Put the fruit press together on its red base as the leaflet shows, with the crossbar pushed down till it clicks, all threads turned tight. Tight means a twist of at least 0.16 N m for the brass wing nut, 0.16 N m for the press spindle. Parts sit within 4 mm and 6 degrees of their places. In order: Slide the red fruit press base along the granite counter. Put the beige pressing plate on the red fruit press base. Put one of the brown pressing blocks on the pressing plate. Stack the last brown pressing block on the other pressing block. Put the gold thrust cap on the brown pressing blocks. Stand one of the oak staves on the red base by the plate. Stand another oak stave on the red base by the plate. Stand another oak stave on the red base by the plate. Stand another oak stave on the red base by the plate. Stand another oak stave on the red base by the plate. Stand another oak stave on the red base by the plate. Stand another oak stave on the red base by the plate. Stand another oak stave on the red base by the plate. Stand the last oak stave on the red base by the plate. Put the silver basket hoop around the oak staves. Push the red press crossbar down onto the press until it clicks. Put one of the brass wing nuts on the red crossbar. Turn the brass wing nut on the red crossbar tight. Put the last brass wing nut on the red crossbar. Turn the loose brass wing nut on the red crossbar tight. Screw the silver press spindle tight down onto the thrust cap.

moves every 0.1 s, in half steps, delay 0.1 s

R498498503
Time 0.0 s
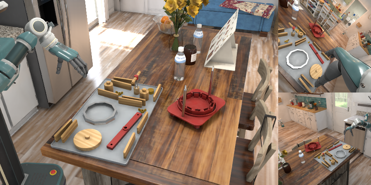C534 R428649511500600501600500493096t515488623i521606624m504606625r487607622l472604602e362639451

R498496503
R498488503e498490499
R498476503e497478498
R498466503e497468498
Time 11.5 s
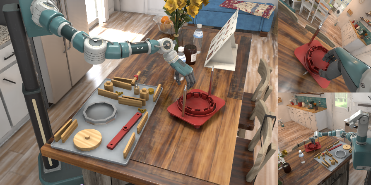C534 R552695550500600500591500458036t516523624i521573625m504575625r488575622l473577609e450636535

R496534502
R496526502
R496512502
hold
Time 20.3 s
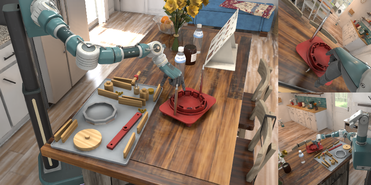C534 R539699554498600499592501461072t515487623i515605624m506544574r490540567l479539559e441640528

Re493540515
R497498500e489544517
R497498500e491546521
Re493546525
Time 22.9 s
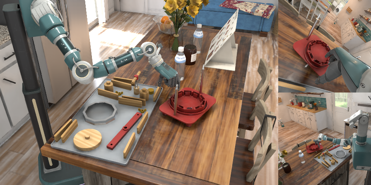C534 R529697548500600503589501454053t516498625i515589626m506544574r490540567l479539559e426667534

R397500437513520492500t499511500i500488500
R394502437513520492500t500512500i500489500
R393504436513520492500t500511500i500495500
R394506434513520492500t500510500i500497500
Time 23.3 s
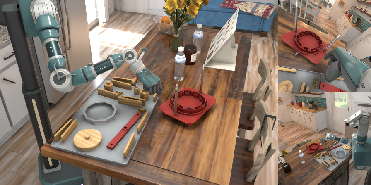C534 R508696534508599512581501442033t515511625i515576626m506544574r490540567l479539559e401670525

R394508434513522492500t501507499i501489498m500500499r500501498l500500499
R395510433512522491500t500499500i500499500m500499500r500500499l500500501
R394512434510520490500t500499500i500499500m500499500l500500501
R394514434510520490500t499500500i499505501m500500501l500500501
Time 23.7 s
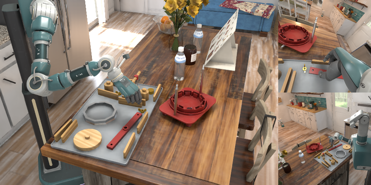C534 R485698519517597519571501430024t515518624i516570625m506543574r490540566l479539559e376675528

R394514434510520490500t500502500
R396514436510522490500
R397516437508522489500
R398518435508520489500
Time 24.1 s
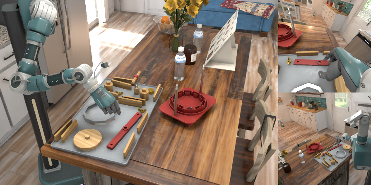C534 R463701505528593523559502419025t515519624i515574626m506543575r490540566l478539560e355677538

R400520436507520490500
R408522443506518489500
R421524452504516491500
R444524468503512492500
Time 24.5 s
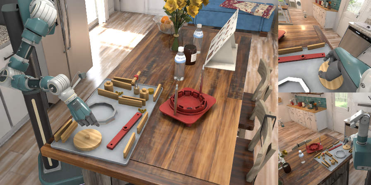C534 R442705491540589523548502412025t515519624i515574626m506543575r490540566l478539560e341675547

R467520480501508496500
R488512493501504498500
hold
hold
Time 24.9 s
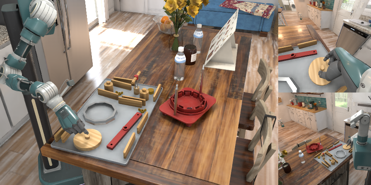C534 R436708487543587523543502410025t515519624i515574626m506543575r490540566l478539560e339675550

hold
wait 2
R503500502
R505500504
R506500505
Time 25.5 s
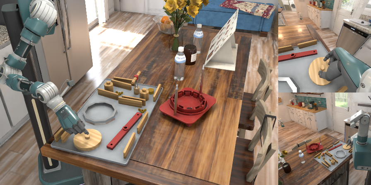C534 R436709487543587523543502410025t515519624i515574626m506543575r490540566l478539560e339675550

hold
hold
hold
R501512498
R500526493
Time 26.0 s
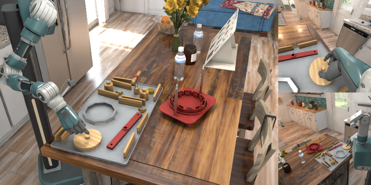C534 R437709488543587522543502410025t515519624i515574626m506543575r490540566l478539560e340675550

R502532494499500502500
R501532498
R502526501
R500520503
